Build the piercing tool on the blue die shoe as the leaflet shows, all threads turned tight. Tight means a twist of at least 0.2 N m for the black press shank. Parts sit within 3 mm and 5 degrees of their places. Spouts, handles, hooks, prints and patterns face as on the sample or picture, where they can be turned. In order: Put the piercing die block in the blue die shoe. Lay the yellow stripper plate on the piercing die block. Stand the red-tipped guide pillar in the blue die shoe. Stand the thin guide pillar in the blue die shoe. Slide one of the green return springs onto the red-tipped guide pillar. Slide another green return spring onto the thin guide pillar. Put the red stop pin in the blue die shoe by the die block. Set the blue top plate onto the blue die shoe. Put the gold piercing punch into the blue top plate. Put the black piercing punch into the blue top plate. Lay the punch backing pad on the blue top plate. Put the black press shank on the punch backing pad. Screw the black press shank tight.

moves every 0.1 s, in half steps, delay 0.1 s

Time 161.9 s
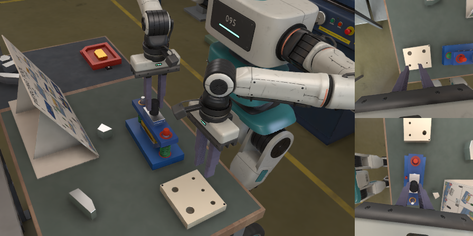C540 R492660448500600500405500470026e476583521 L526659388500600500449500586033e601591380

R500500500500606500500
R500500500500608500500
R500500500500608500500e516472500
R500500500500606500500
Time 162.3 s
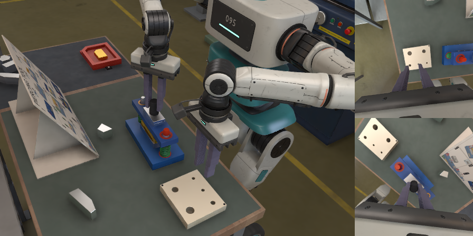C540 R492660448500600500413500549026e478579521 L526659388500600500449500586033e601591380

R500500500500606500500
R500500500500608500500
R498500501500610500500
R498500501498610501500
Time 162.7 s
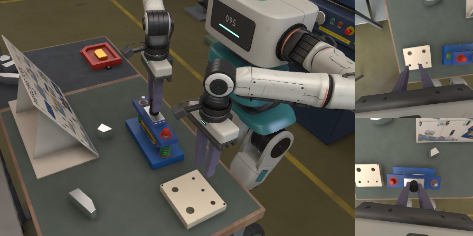C540 R493660448500600500473500596026e482573520 L526659388500600500449500586033e601591380

R500500500500608500500e529468495
R498500501500610500500
R498500501500610500500
R497500502501610502500
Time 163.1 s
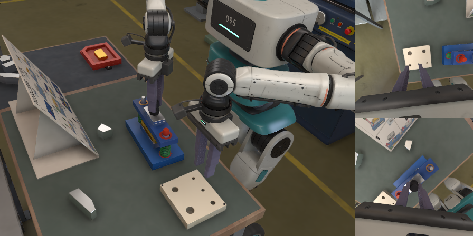C540 R492660448500600500559500581026e489566518 L526659388500600500449500586033e601591380

R498500501500606500500
R498500501500594500500
R500500500500572500500
R499500498501542502500
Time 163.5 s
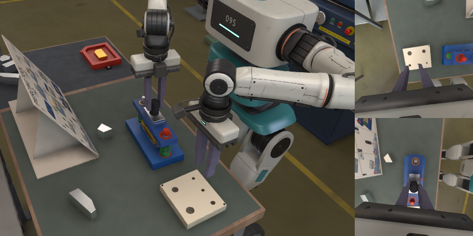C540 R492660449500600500596500527026e494562517 L526659388500600500449500586033e601591380

hold
R499500498500504500500
hold
R499500498500500500512
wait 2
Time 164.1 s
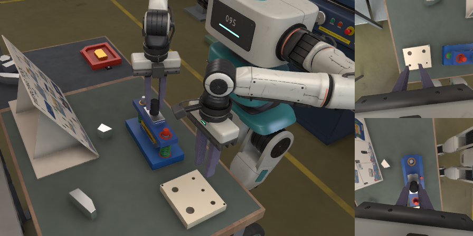C540 R492660449500600501598500521026e495562516 L526659388500600500449500586033e601591380

hold
hold
R501500502500500500500
R501500502500496500500
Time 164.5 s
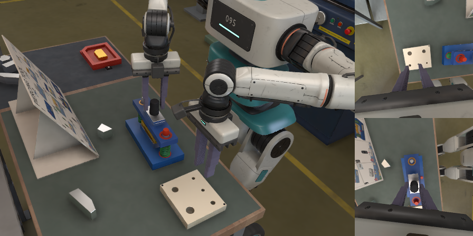C540 R492660448500600501598500520038e495562516 L526659388500600500449500586033e601591380

R500500500500472500500
R502500499500442500500
R500500500500416500500
R500500500500398500500
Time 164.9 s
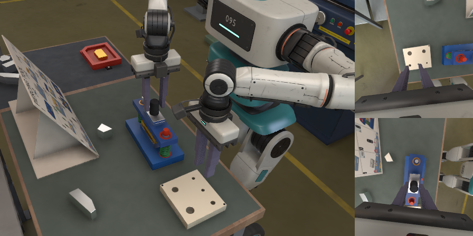C540 R492660448499600500587500549038e493563517 L526659388500600500449500586033e601591380

R500500500500390500500
R500500500500390500500
R500500500500390500500
R500500500500388500500
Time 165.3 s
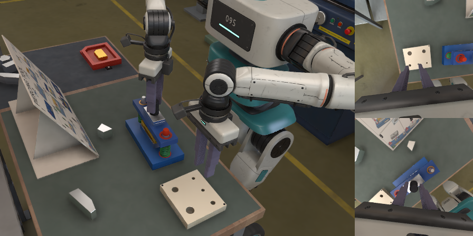C540 R492660448500600500514500599038e485570520 L526659388500600500449500586033e601591380

R500500500500388500500
R500500500500390500500
R500502500500390500500
R500502500500392500500e485522502
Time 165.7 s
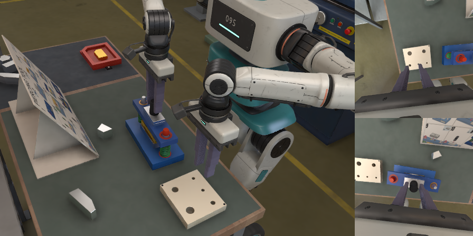C540 R492660448500600500436500577038e480576521 L526659388500600500449500586033e601591380

R500500500500408500500
R500498500500428500462
R500500500500460500500
hold
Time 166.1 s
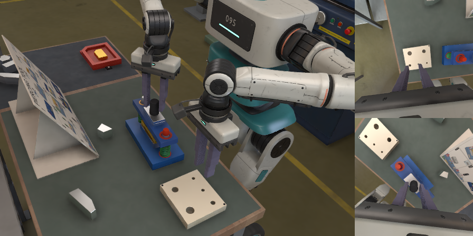C540 R492660448500600500406500534038e478579521 L526659388500600500449500586033e601591380

hold
R500500500500500500500
hold
R500500500500504500500
R500500500500528500500
R500500500500558500500
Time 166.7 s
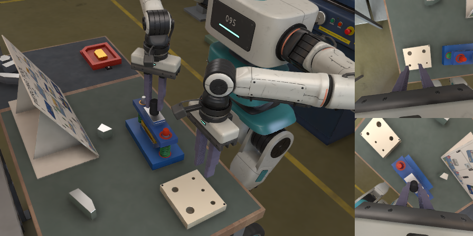C540 R492660448500600500408500539026e478579521 L526659388500600500449500586033e601591380

R500500500500588500500
R500500500500604500500e519474496
R500500500500612500500
R497500499499616498500
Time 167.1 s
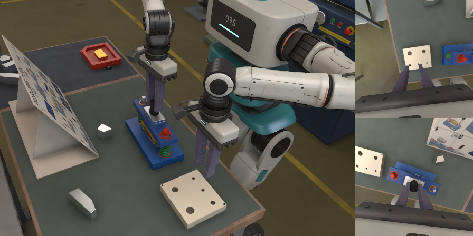C540 R493660448500600500447500585026e480575521 L526659388500600500449500586033e601591380

R500500500499614498500
R497502499500614500500
R497500499499614498500e529470495
R498500501500614500500
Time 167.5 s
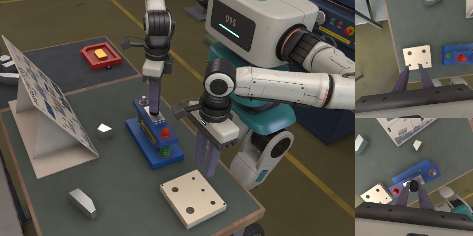C540 R492660448500600500528500596026e485570519 L526659388500600500449500586033e601591380

R500500500500614500500
R502500499500612500500
R500500500500596500500
R500500500500574500500
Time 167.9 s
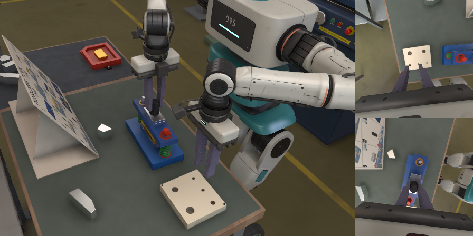C540 R492660448500600500589500546026e492564518 L526659388500600500449500586033e601591380

R500500500500544500500
R499500498500518500500
hold
hold
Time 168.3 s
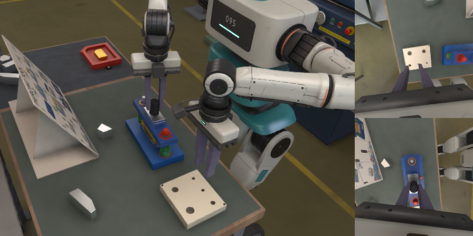C540 R492660449500600500598500521026e495562517 L526659388500600500449500586033e601591380

R499500498500502500540
R499500498500502500540
R499500498500502500540
R499500498500502500540
R499500498500502500540
R501502502500500500531
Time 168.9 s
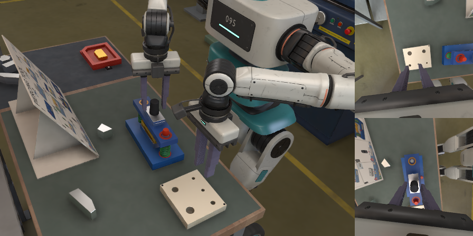C540 R492660448500600500598500521057e495562517 L526659388500600500449500586033e601591380

hold
hold
hold
hold
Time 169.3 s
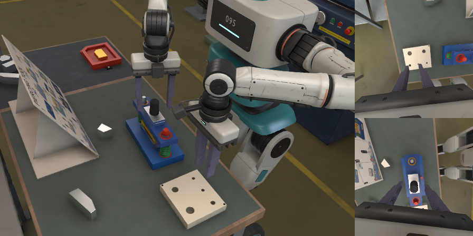C540 R492660448500600500598500521077e495562517 L526659388500600500449500586033e601591380

R500500500500492500500
R501498502500480500500
R501498502500470500500
R501500502501468502500
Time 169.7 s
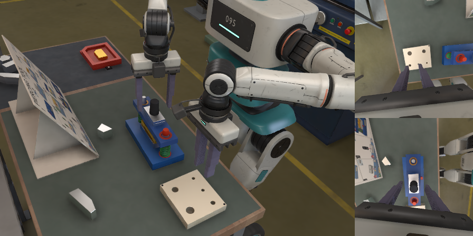C540 R492660449500600500595500531077e494562517 L526659388500600500449500586033e601591380

R500508500500476500500
R499520498
R499536498500498500500
R500552500
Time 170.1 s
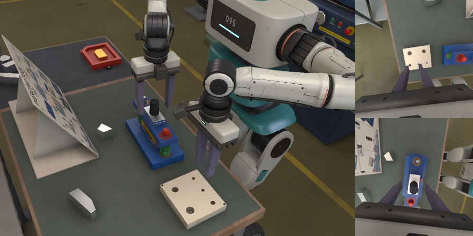C540 R492664449500600500590500544077e492565516 L526659388500600500449500586033e601591380

R502552499
R500544500
R500528500
hold
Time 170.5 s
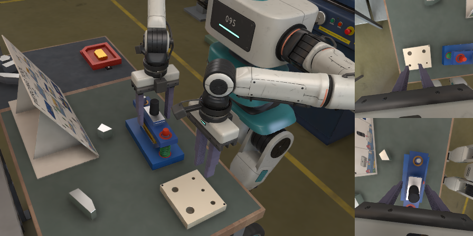C540 R492673448500600500590500544077e491568514 L526659388500600500449500586033e601591380

hold
R500500500500500500460
R500500500500500500460
R500500500500500500460
hold
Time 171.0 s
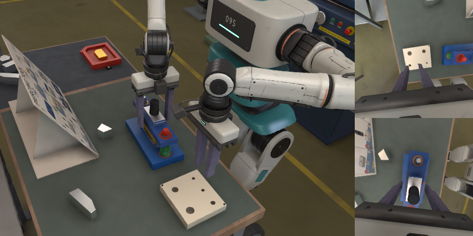C540 R493674448500600500590500544069e491569513 L526659388500600500449500586033e601591380

R500500500500500500460
R500500500500500500490
R500500500500500500490
R500500500500500500490
R500500500500498500500
R500500500500496500500
R500500500500494500500
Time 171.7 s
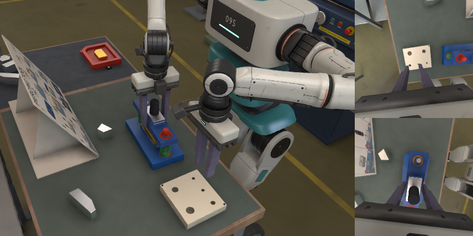C540 R492674448500600500590500544055e491569513 L526659388500600500449500586033e601591380

R499500498500494500500
R499500498500492500500
R499500498500492500500
hold
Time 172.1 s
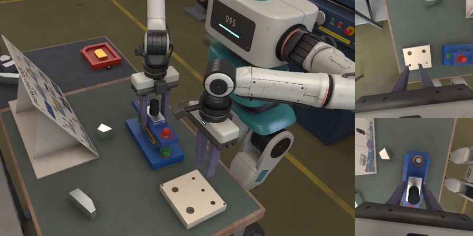C540 R492674448500600500588500547055e491569513 L526659388500600500449500586033e601591380

hold
R500500500500496500522
hold
hold
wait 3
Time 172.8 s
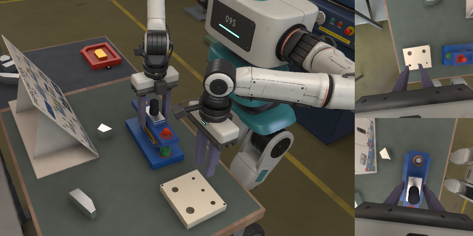C540 R492674448500600500588500548077e491569513 L526659388500600500449500586033e601591380

hold
hold
R500486500
R500472500
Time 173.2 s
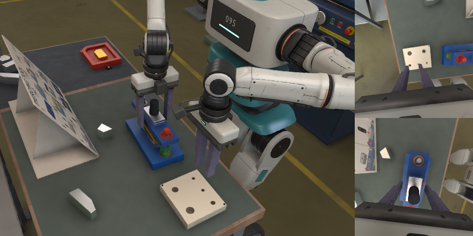C540 R492674448500600500587500549077e491569513 L526659388500600500449500586033e601591380

R500450500
R500432500500500500522
R500416500
R500410504500498500500
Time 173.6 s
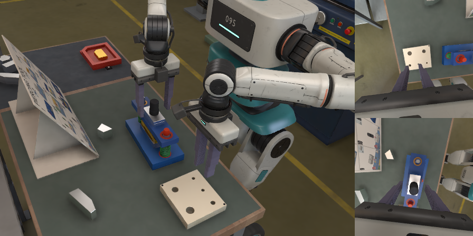C540 R492659448500600500587500549077e492563518 L526659388500600500449500586033e601591380

R492422527500490500500
R487440554500482500500
R482460570500474500500
R479472576502468499500
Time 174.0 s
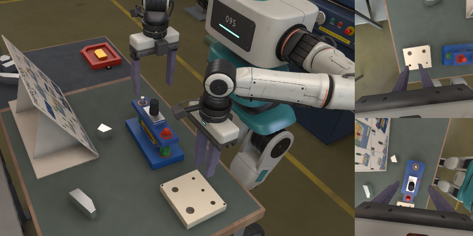C540 R490646456499600499582501557099e492558526 L526659388500600500449500586033e601591380

R478480579502466499500
R478484579502468499500
R479486576502472499500
R481488568501480502500
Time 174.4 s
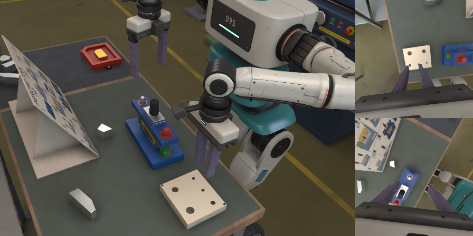C540 R485641475500600499564500577099e486555548 L526659388500600500449500586033e601591380

R486492552501490502500
R491494533
R495498516502500499500
hold
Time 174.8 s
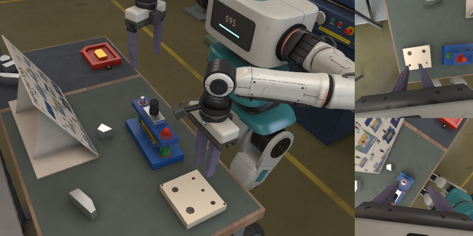C540 R483640483499600499560501580099e485555556 L526659388500600500449500586033e601591380

hold
hold
hold
hold
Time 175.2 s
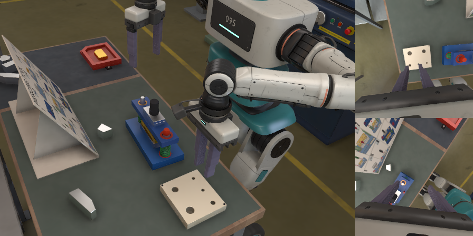C540 R483640483500600500560500580099e485555557 L526659388500600500449500586033e601591380

hold
hold
hold
hold
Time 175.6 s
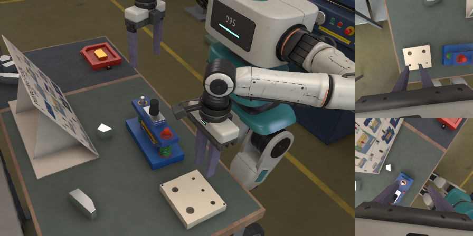C540 R483640483500600500560500580099e485555557 L526659388500600500449500586033e601591380

hold
